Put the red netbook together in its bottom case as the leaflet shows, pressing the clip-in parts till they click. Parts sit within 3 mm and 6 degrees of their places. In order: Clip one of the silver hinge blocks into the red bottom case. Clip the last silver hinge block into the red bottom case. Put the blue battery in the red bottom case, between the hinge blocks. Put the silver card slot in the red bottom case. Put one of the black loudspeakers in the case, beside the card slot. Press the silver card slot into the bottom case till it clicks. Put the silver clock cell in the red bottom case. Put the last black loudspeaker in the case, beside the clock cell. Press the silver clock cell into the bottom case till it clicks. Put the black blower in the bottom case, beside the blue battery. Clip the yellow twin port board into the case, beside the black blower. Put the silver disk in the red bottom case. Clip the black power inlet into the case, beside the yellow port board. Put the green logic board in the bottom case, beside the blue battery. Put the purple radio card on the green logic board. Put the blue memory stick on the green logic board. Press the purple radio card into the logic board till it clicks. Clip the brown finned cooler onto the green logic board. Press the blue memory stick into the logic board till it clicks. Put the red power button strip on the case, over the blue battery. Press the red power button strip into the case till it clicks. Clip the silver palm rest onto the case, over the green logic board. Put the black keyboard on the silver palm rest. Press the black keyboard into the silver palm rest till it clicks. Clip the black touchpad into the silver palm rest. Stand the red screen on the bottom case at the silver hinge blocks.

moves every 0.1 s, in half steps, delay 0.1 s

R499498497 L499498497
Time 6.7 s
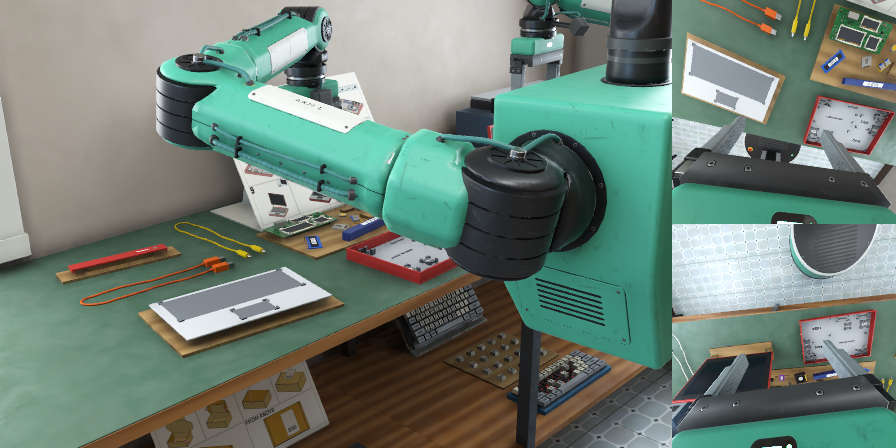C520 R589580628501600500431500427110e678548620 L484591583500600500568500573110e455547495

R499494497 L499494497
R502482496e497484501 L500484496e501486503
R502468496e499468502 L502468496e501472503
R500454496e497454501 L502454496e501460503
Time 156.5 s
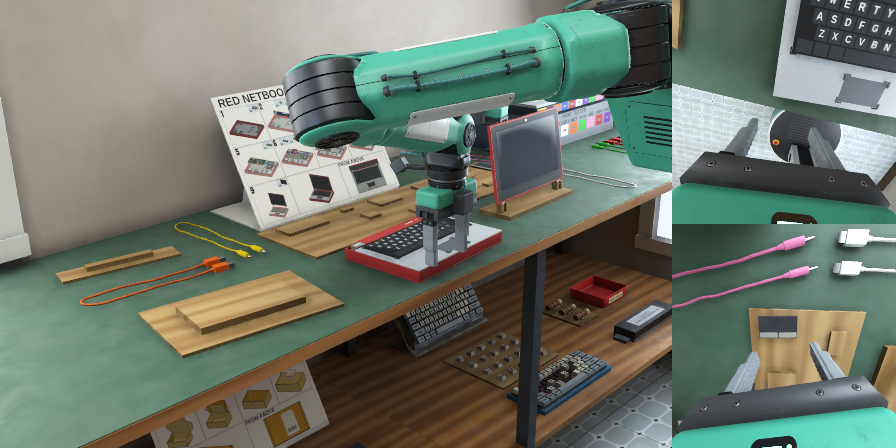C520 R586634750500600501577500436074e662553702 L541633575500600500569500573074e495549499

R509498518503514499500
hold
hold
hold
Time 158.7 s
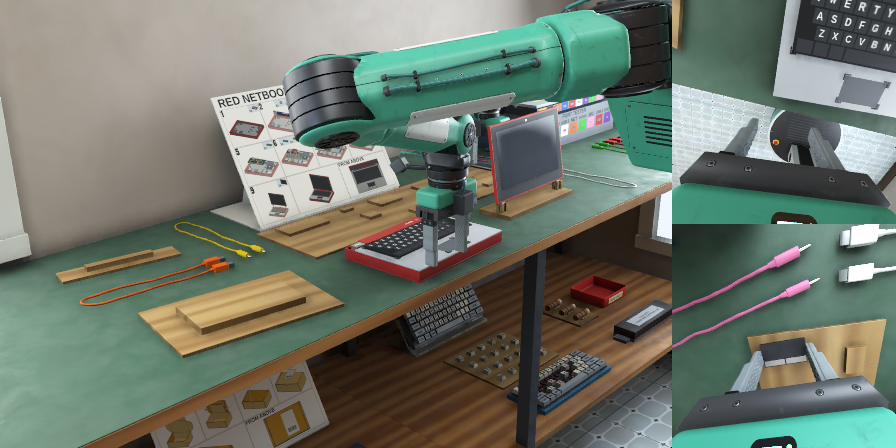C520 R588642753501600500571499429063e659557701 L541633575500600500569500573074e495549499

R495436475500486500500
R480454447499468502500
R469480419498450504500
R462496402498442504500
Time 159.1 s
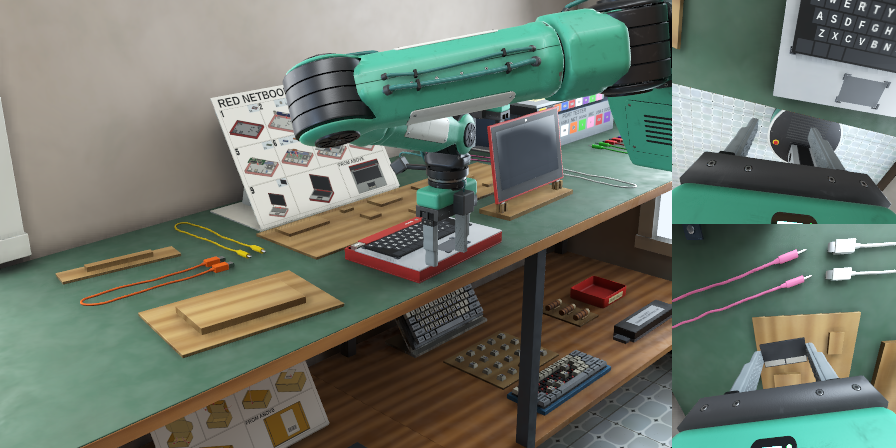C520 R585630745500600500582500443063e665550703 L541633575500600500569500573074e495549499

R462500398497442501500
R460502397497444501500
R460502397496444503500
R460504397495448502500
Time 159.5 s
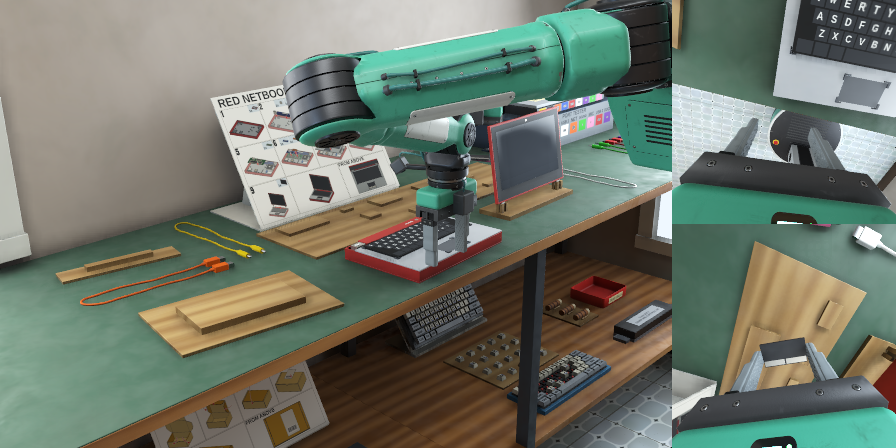C520 R576630724499600498599501483063e663550703 L541633575500600500569500573074e495549499

R460504397496450500500
R462504398496452500500
R464504399496454500500
R465502397498458499500e449500485
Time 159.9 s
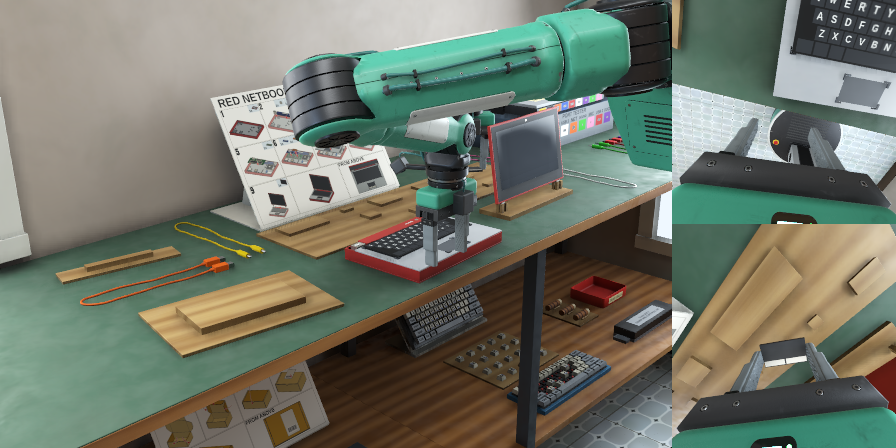C520 R567632702500600495598501520063e656551701 L541633575500600500569500573074e495549499

R467500396498460499500
R467500396496462498500
R469500397496464498500
R472498396498468499500
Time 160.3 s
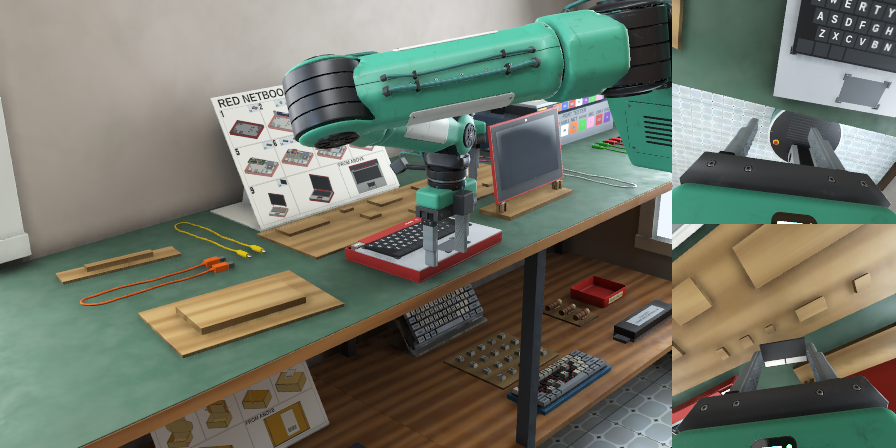C520 R560632680504600494587500548063e644551697 L541633575500600500569500573074e495549499

R474496397498472499500
R476496396498474499500
R477494394500478500500
R482494394502482501500
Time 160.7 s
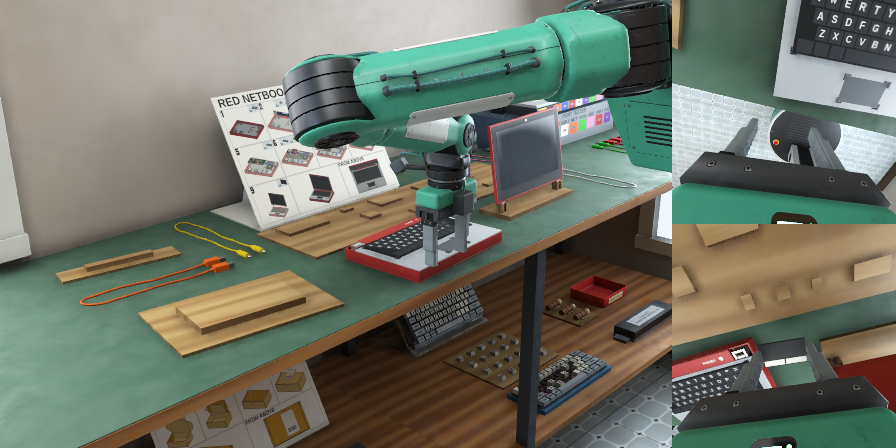C520 R554632657506600494575500566063e633552691 L541633575500600500569500573074e495549499

R484494395502486501500
R486494394502490501500
R489496394502494501500e443498458
R492500393504496502500
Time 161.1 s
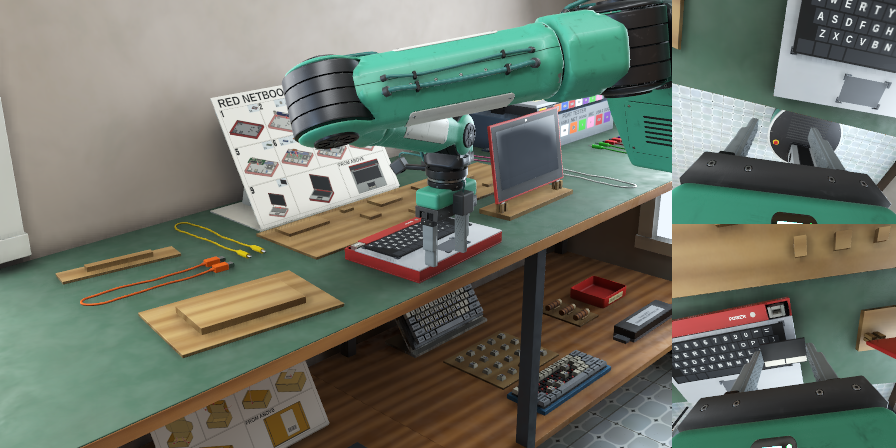C520 R550631637506600496569499572063e624553685 L541633575500600500569500573074e495549499

R492504397504498504500
R493512407504500506500
R495518421504502506500
R497516445
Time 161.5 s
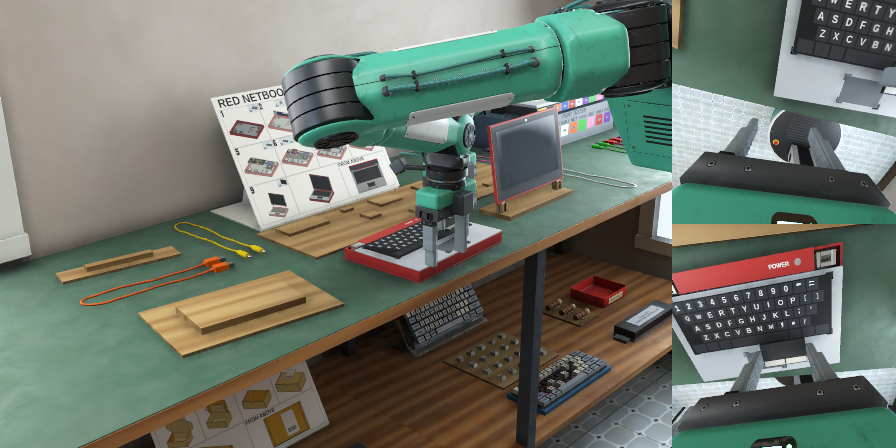C520 R547633613503600500568498573063e611554673 L541633574500600500569500573074e495549499

R498510463501500503500
R500504482501500503500
hold
hold
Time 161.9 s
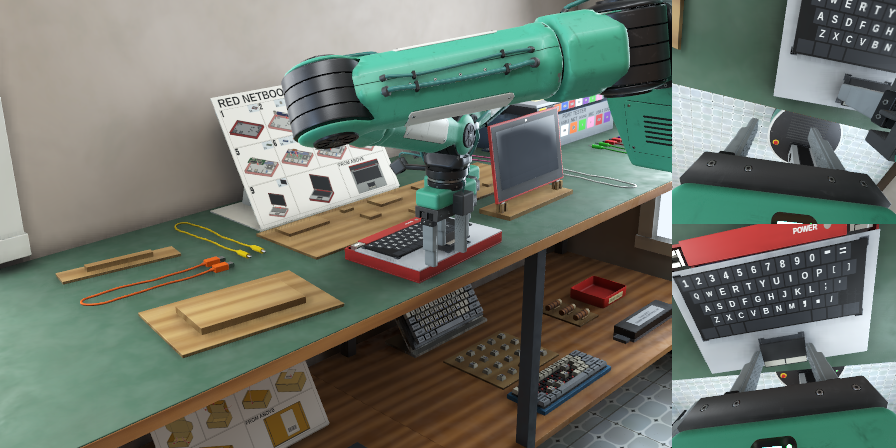C520 R547636606501600501568498573063e609556670 L541633575500600500569500573074e495549500

hold
hold
R499502502499500497500
R498504504496500496500
R501506503
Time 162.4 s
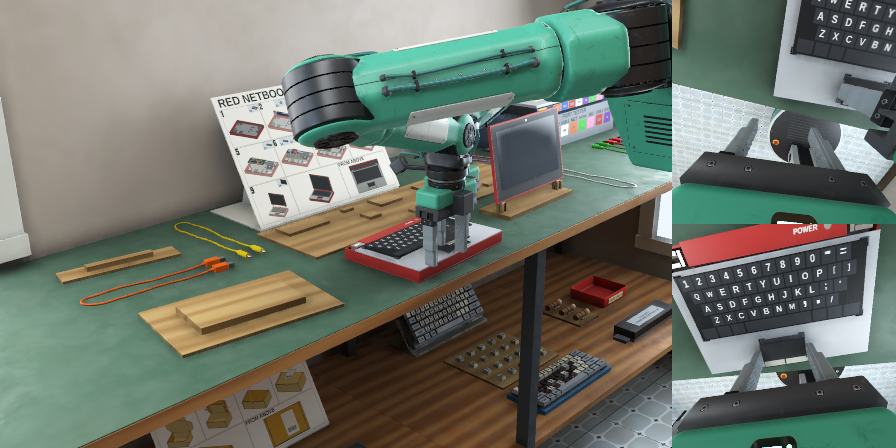C520 R546636607502600500568498573063e609557669 L541633575500600500569500573074e495549499

R504506502
R503508499
R503510499
R503516499
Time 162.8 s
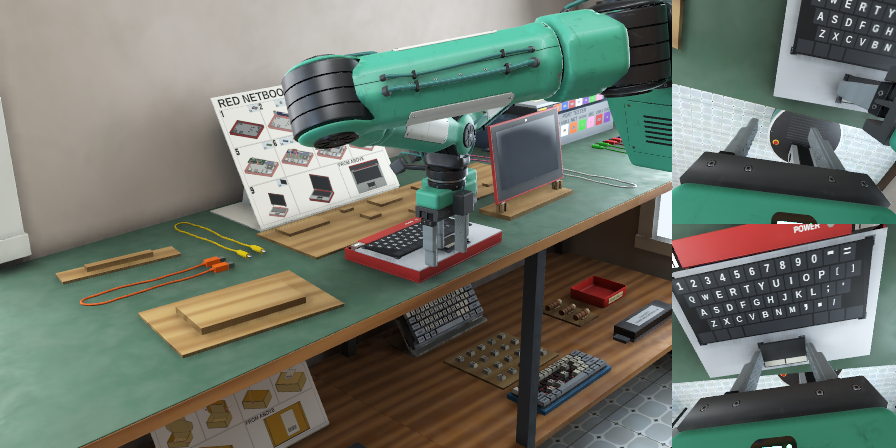C520 R546638607503600499568499573063e609558669 L541633575500600500569500573074e495549499

R503524499
R504532500
R504540500
R503538499
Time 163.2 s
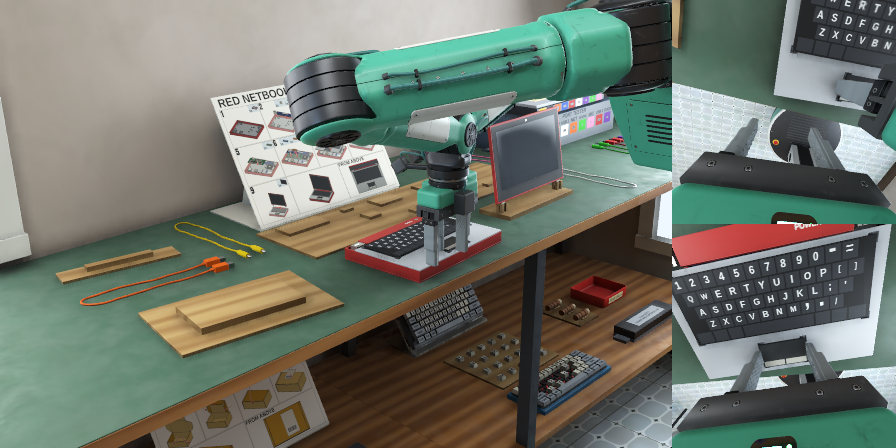C520 R546639607503600499569499573063e609558669 L542633575500600500569500573074e495549500

R503534499
R503518499
R503502499498500499510
R503498499498500499506
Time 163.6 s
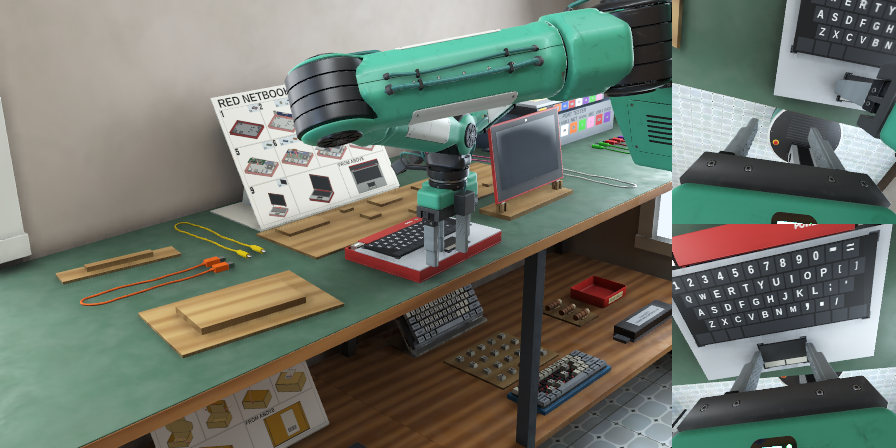C520 R546639607503600500569498573066e609558669 L541633575500600500569500573074e495549499

R504496497
hold
hold
hold
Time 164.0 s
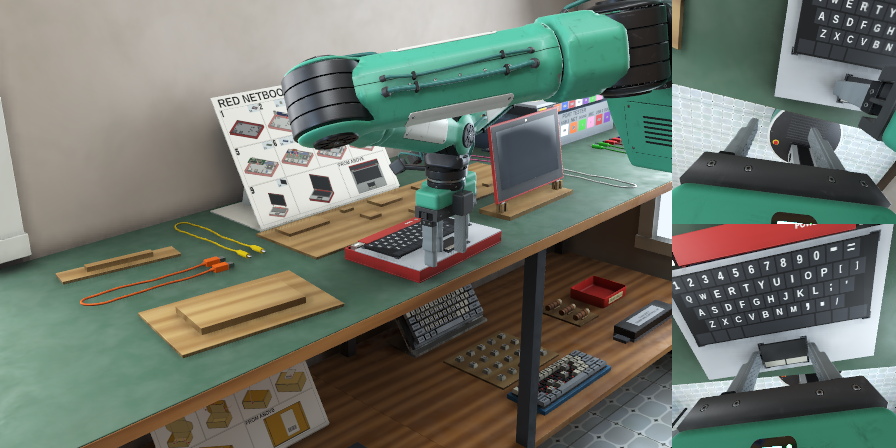C520 R546639607503600499568499573069e609558669 L541633574500600500569500573074e495549499

hold
hold
hold
R502478501
R506456505500502500462
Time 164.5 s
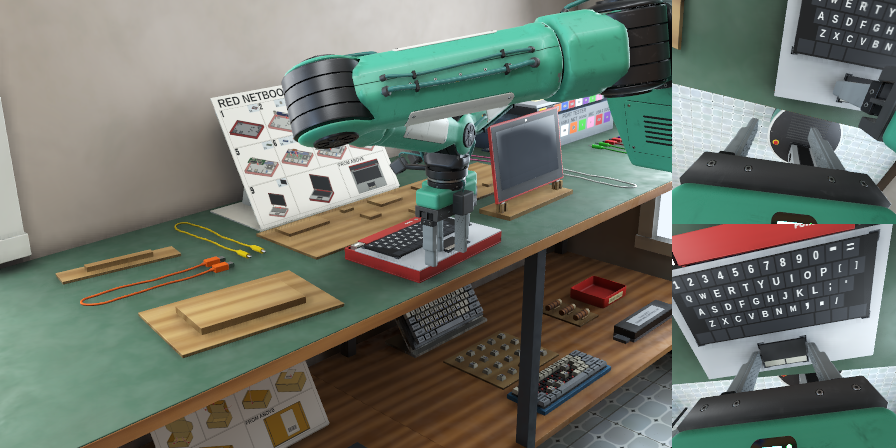C520 R546638607503600499568499573069e609558669 L541633575500600500569500573074e495549499

R519438525502506501500
R534430548502512501500
R547432566502516501500
R554438575503518499500
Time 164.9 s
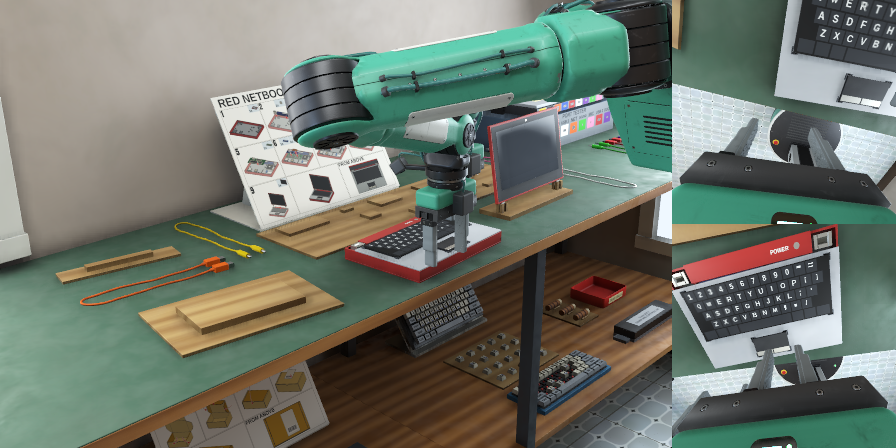C520 R552623616502600500574498567031e616549679 L541633575500600500569500573074e495549499

R553440576503520499500
R551438575503520499500
R551438575503522499500e570454549
R551438577504526497500
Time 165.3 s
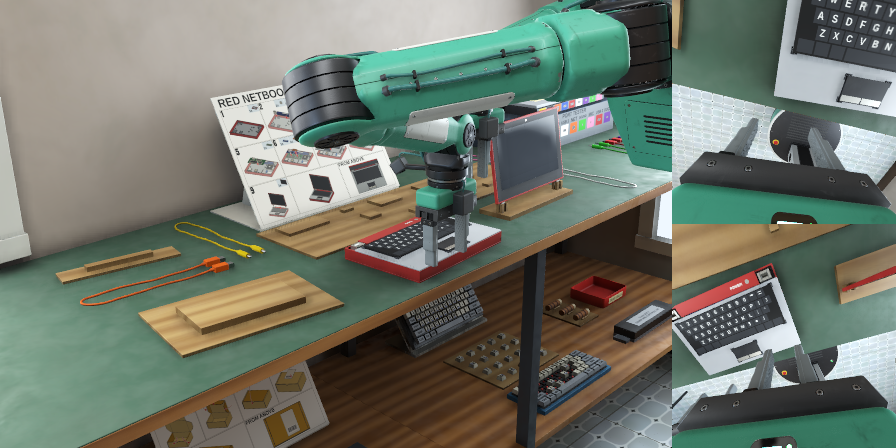C520 R563610633502600501583498555031e631539691 L541633575500600500569500573074e495549499

R549436576504530497500
R549434576504534497500 L502498501
R550438579504542496500
R549442581504550496500
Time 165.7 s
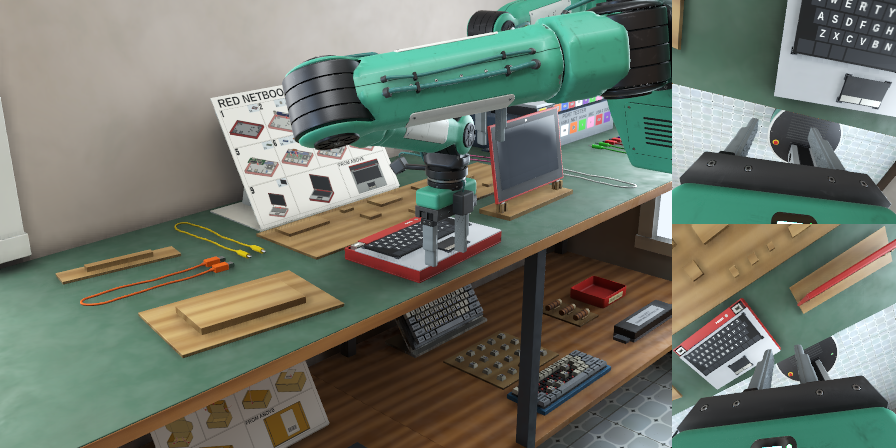C520 R573596649504600503595495531031e648531699 L541633575500600500569500573074e495549499

R552450583504558493500
R558462585500564491500
R561476587497568492500e577490517
R562490590496568494500e580496514
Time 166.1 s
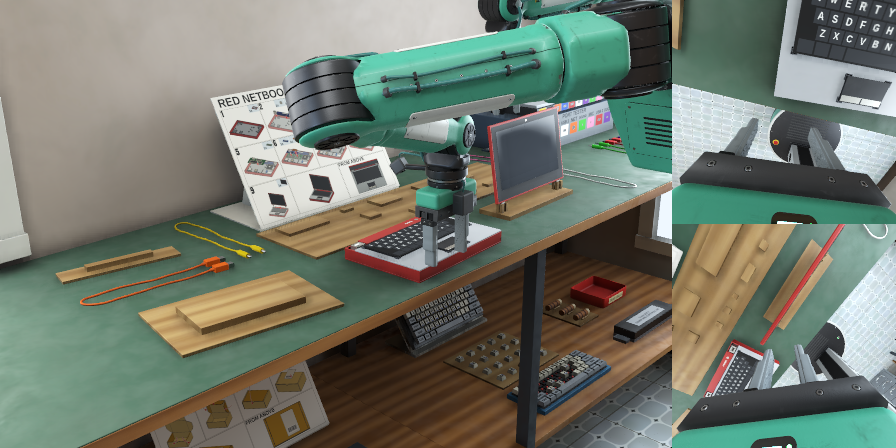C520 R585588668510599500598490485031e665527703 L541633575500600500569500573074e495549499

R562498590496562494500e582500510
R559504586496558494500
R551504580497554496500
R543508569497546496500
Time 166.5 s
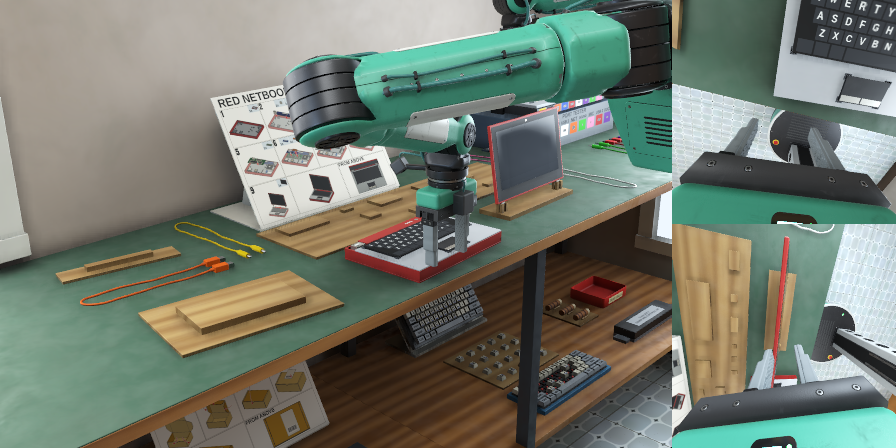C520 R597588687512599492582485444031e682528705 L541633575500600500569500573074e495549499

R532506552497532496500
R521504533499520497500
R512500515500510500500
hold
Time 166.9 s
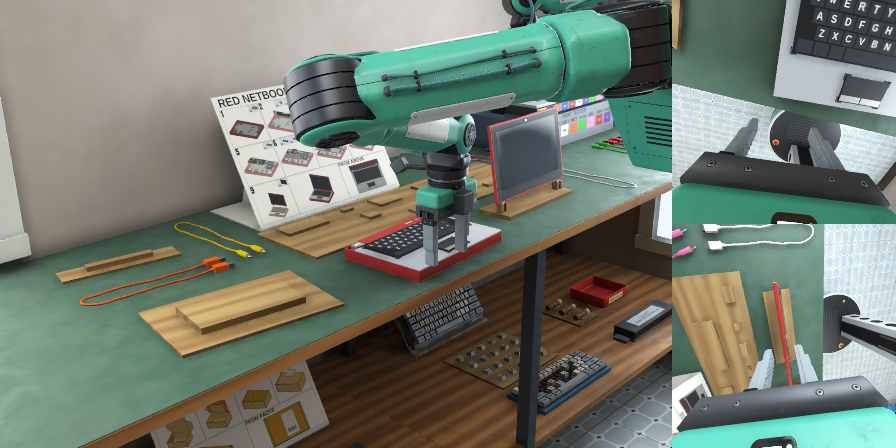C520 R602590695512599488570483431031e688529705 L541633575500600500569500573074e495549499

R501498498
hold
hold
hold
R504516493503504499500
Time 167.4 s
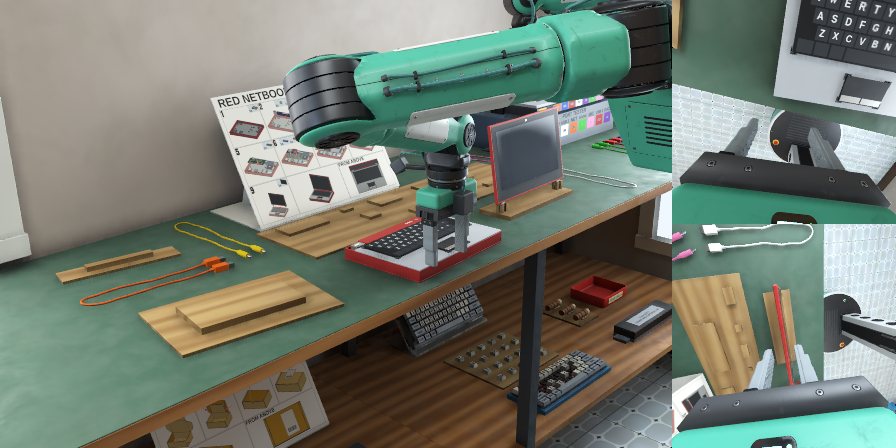C520 R602590695512599488570483431031e688529705 L541633575500600500569500573074e495549499

R505532489503506499500
R507540490
R506540492
R505534494
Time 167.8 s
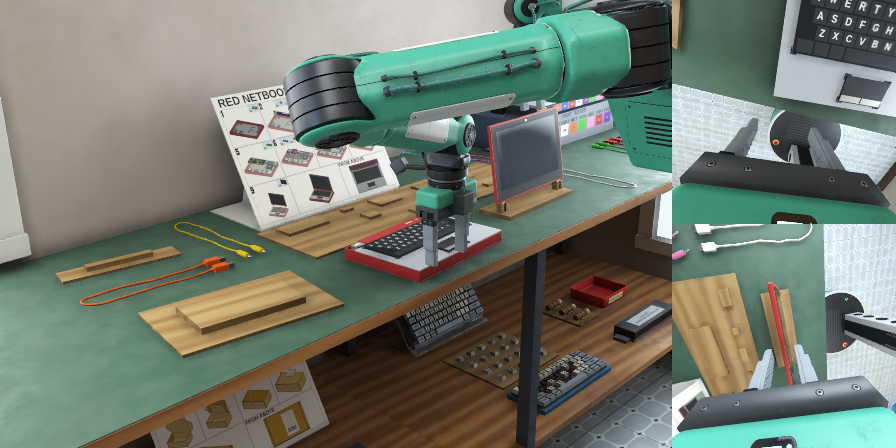C520 R603596694512599489568484429031e689531705 L541633575500600500569500573074e495549499

R504522496
R504510497
R503502499
hold
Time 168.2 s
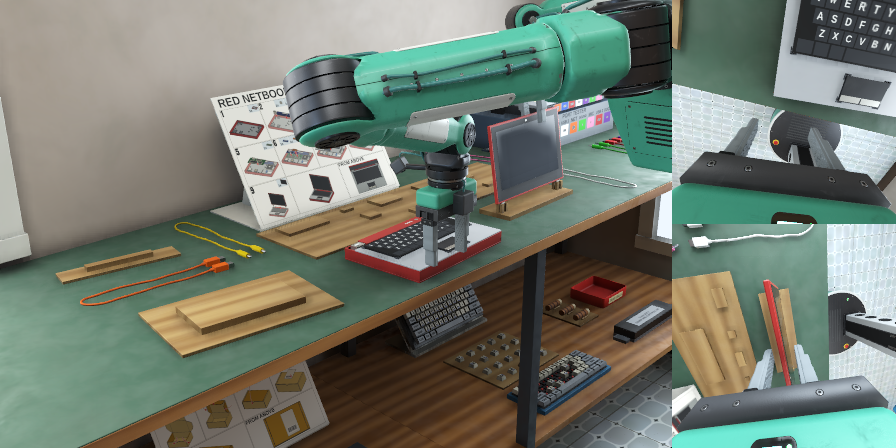C520 R603601693512599489568484429031e689534705 L541633575500600500569500573074e495549499

R501498498500500500469
hold
hold
hold
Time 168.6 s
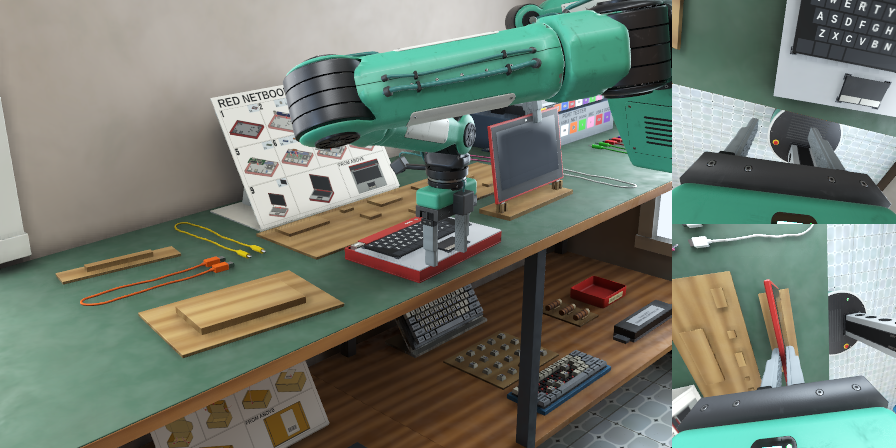C520 R603601693512599489568484429007e689534705 L541633575500600500569500573074e495549499

hold
hold
R503476499
R501454498
R497434496e496466498
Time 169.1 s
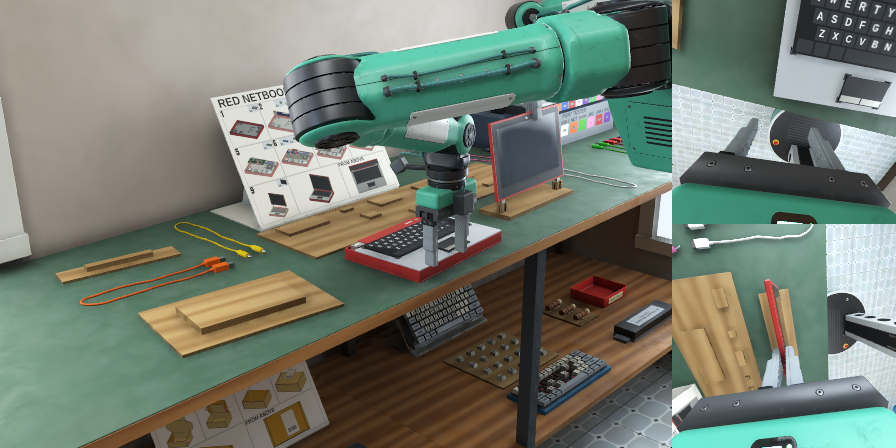C520 R603597693512599489568484429007e689532705 L541633575500600500569500573074e495549499

R488428489
R463446472
R436478454
R416498444
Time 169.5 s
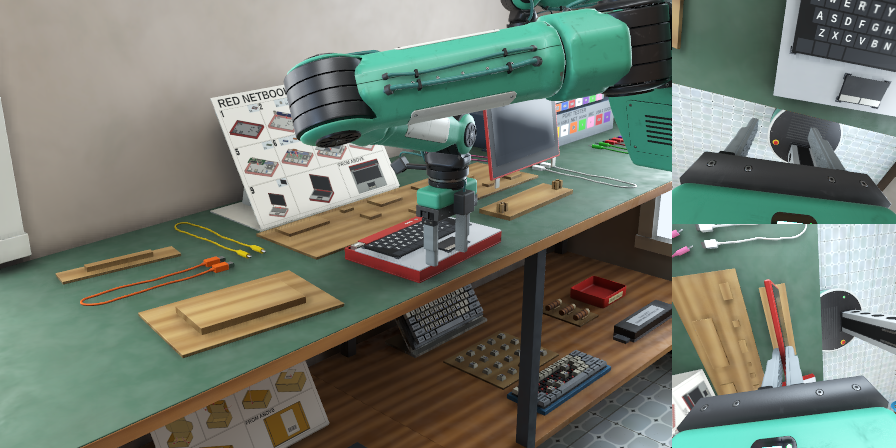C520 R596587688512599489568484429007e681527705 L541633575500600500569500573074e495549499

R410506439500498500500
R411508437
R411508437501498503500
R413508438
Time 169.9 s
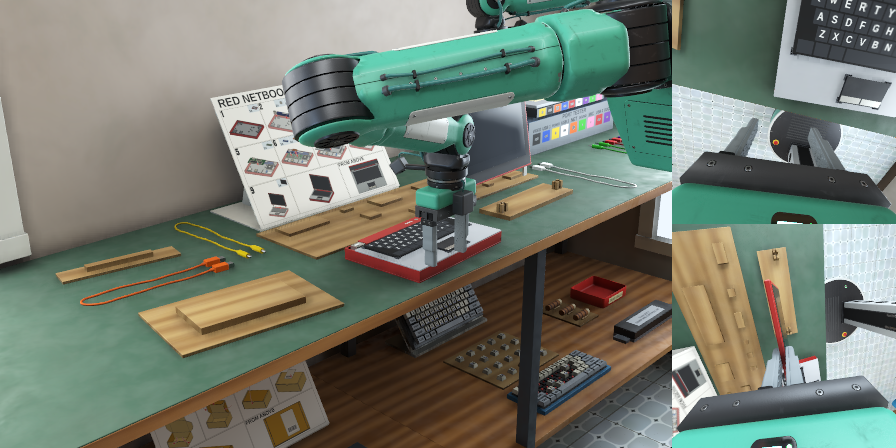C520 R576589675512599490569484429007e659527702 L541633575500600500569500573074e495549499

R413508438499498502500
R411508437499498502500
R410508439501498503500e401504457
R412508440e404506451
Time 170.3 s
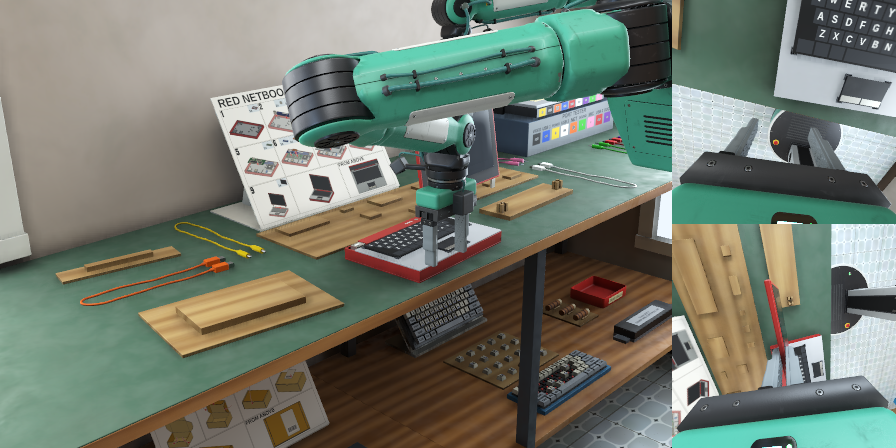C520 R556591661512599491570485430007e638529694 L541633575500600500569500573074e495549499

R414508440e405510445
R412508440499498502500
R415508441
R422506445501498503500
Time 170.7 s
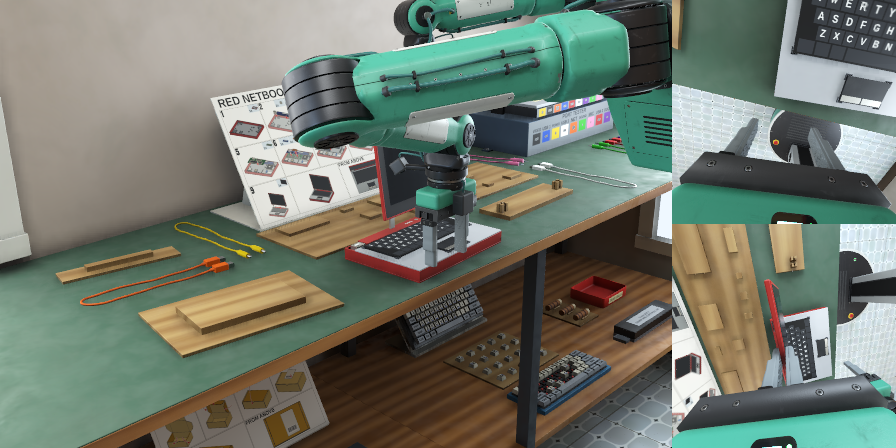C520 R538593650512599491571485431007e623530685 L541633575500600500569500573074e495549499

R434504453
R452502467
R470502480
R487500491
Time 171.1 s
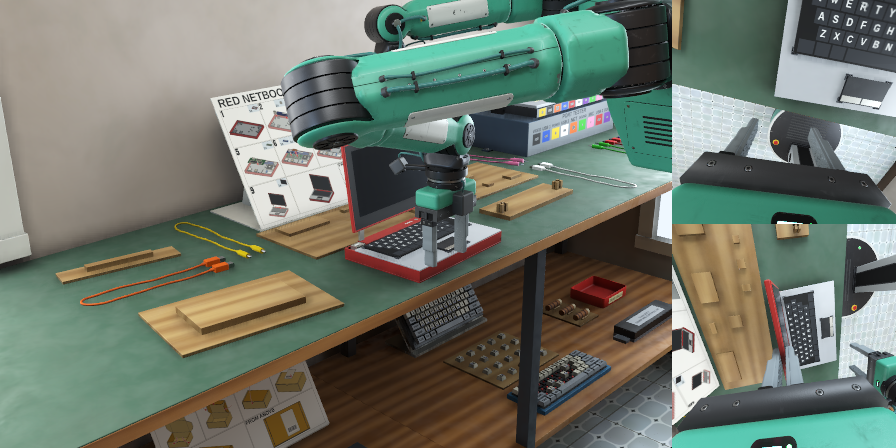C520 R524595640511599491571486431007e608532671 L541633575500600500569500573074e495549499

hold
hold
hold
hold
hold
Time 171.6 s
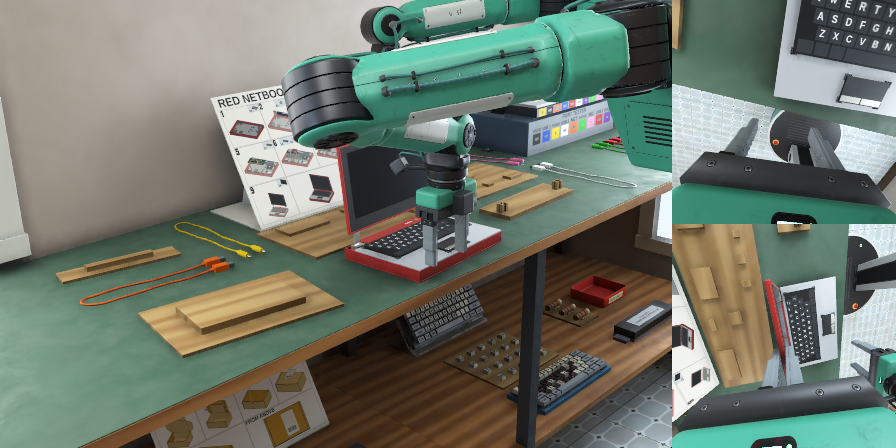C520 R524595640511599492571486431007e607533670 L541633575500600500569500573074e495549499

hold
R504494500
hold
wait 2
R503500504496498498500
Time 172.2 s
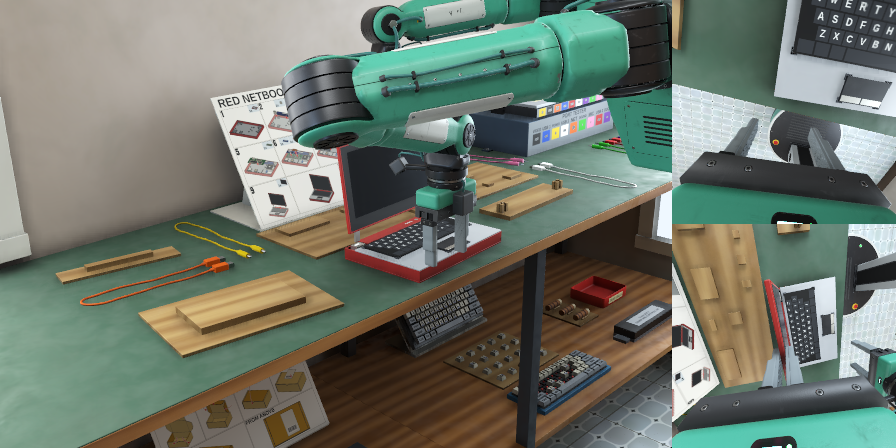C520 R524595640511599492571486431007e607532670 L541633575500600500569500573074e495549499

R504504506495496497500
R504504504
R504502502
R504504500
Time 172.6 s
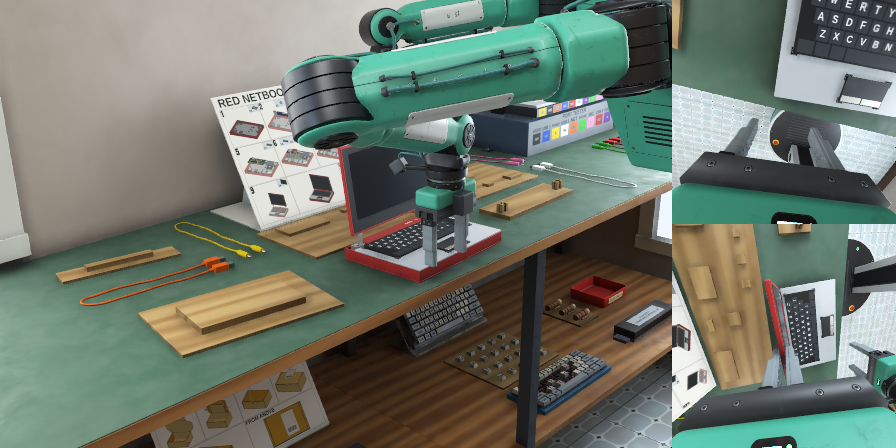C520 R524597641513599490572484433007e607534670 L541633575500600500569500573074e495549499

R503508499
R504514500
R504518500
R504518500
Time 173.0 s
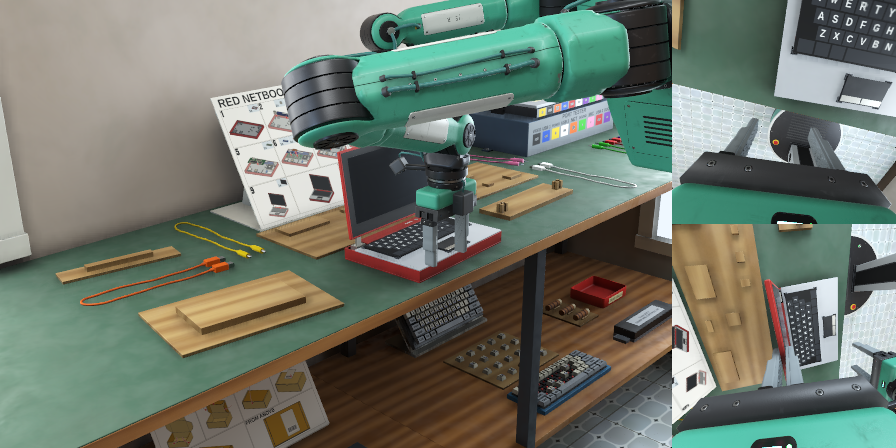C520 R524600641512599489572484432007e607536670 L541633575500600500569500573074e495549499

R504514500
hold
R506506501
R505504503
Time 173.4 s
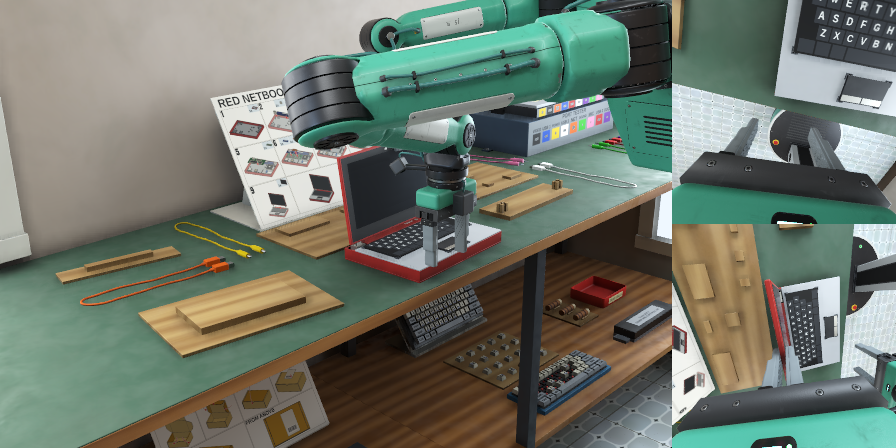C520 R524601640512599490572484432007e607536670 L541633574500600500569500573074e495549499

hold
hold
hold
R504496500500500500500
hold
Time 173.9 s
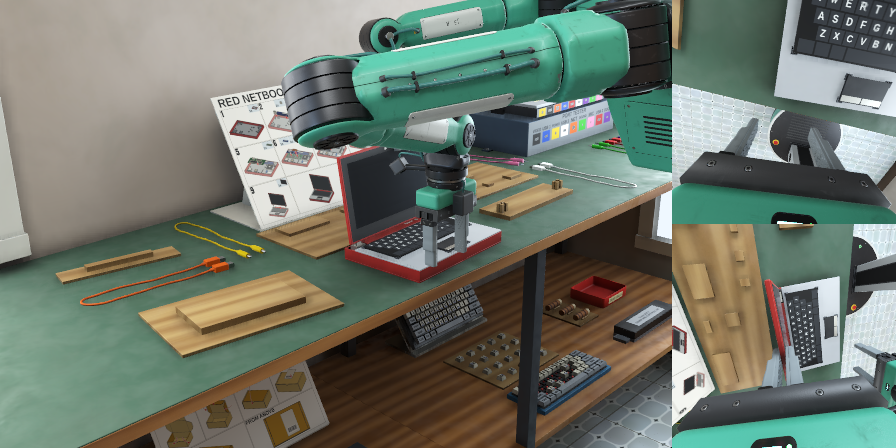C520 R524601640512599490572484432007e607536670 L541633575500600500569500573074e495549500

hold
hold
hold
hold
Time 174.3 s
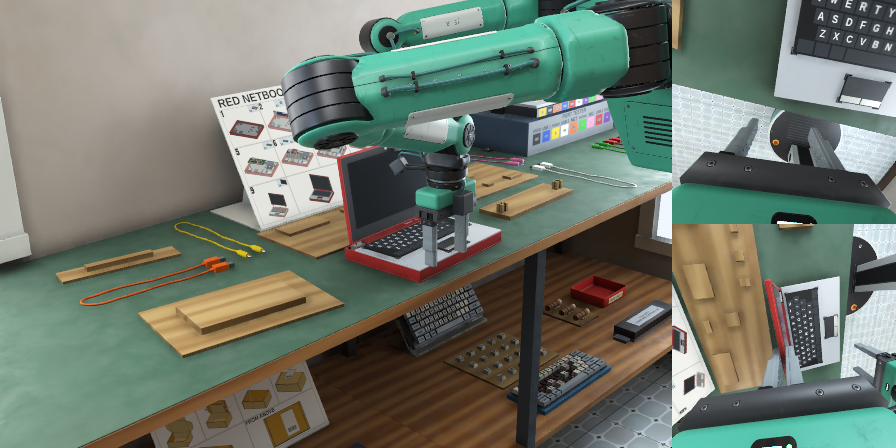C520 R524601640512599490572484432007e607536670 L541633575500600500569500573074e495549499

R503496499
hold
R504498500500500500525
R506500501
R506504501
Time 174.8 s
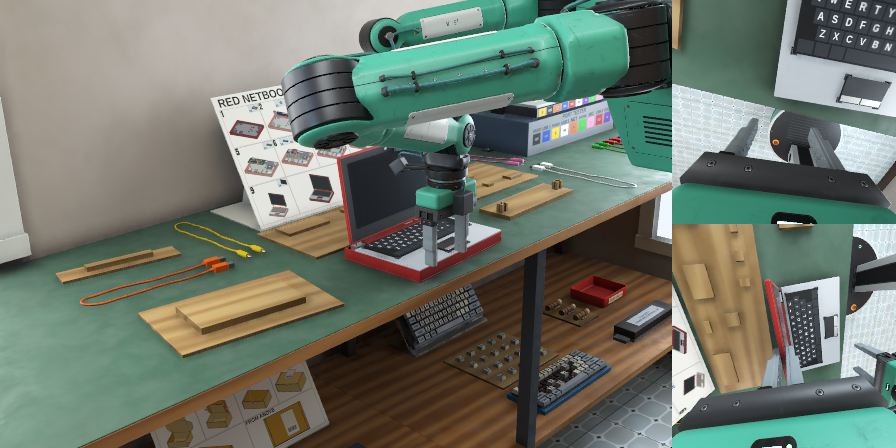C520 R524601640512599490572484432028e607536670 L541633575500600500569500573074e495549499

hold
R502496501
R499476502
R502454501
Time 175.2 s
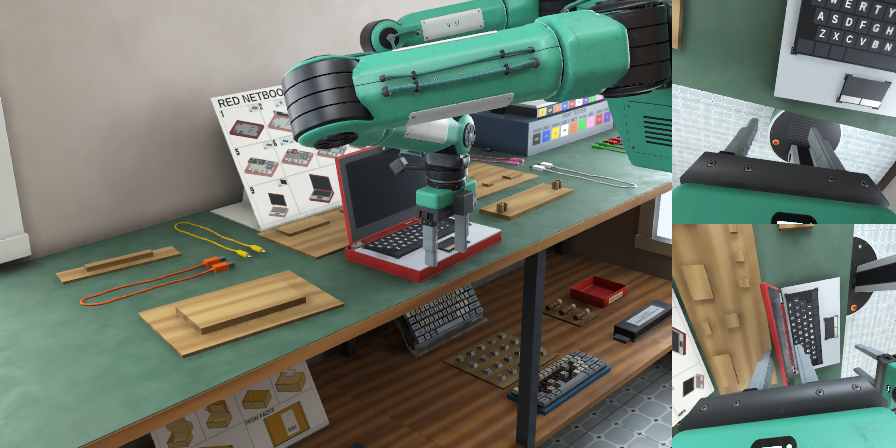C520 R524601641513599489572484432032e607536670 L541633575500600500569500573074e495549499

R514432489
R528424476
R544432462
R551448456
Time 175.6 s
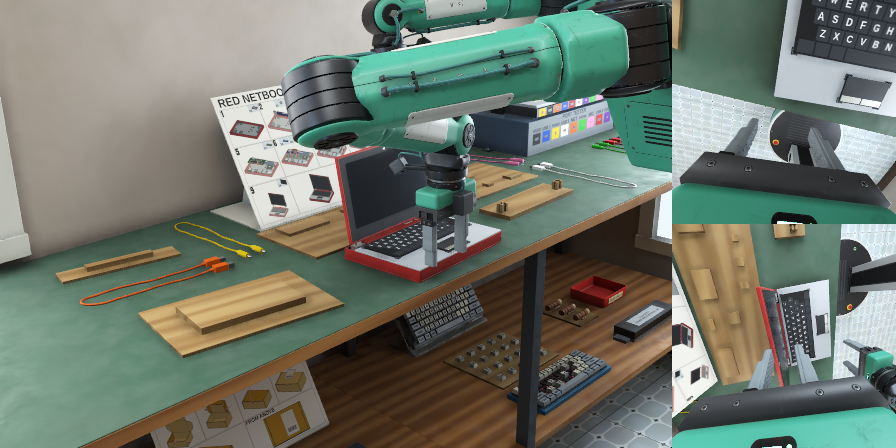C520 R527587637512599490572484432032e610527673 L541633575500600500569500573074e495549499

R544466462
R529476474
R513488487
hold
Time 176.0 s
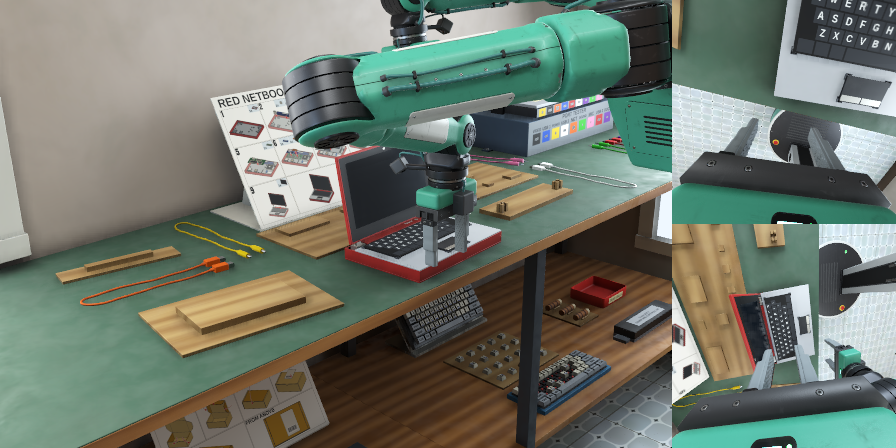C520 R535580630512599490572484432032e613524675 L541633575500600500569500573074e495549499

hold
R504498500
hold
hold
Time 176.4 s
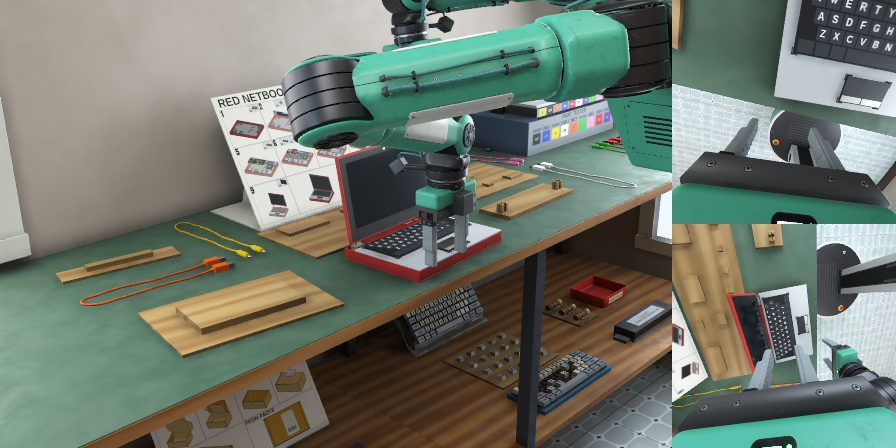C520 R535580630512599490572484432032e613524675 L541633575500600500569500573074e495549499

hold
hold
hold
hold
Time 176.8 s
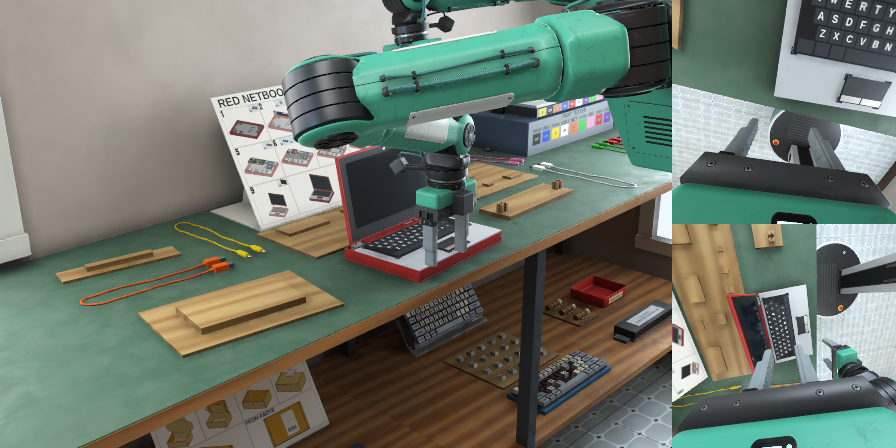C520 R535580630512599490572484432032e613524675 L541633575500600500569500573074e495549499

hold
hold
hold
hold
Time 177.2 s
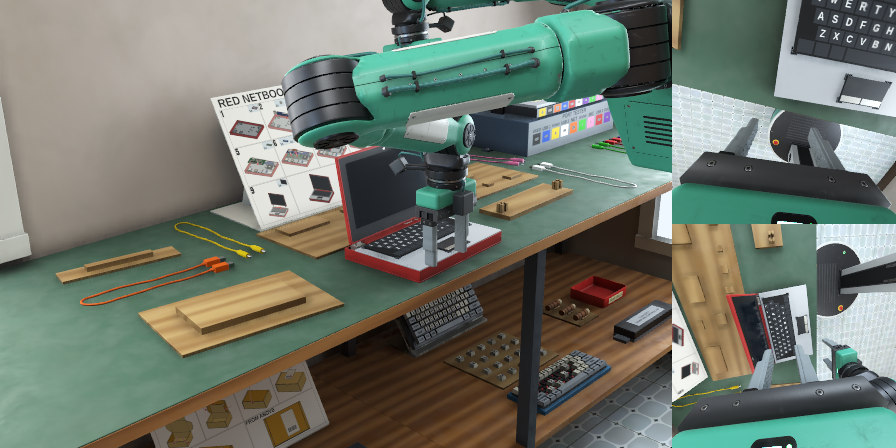C520 R535580630512599490572484432032e613524675 L541633575500600500569500573074e495549499

done
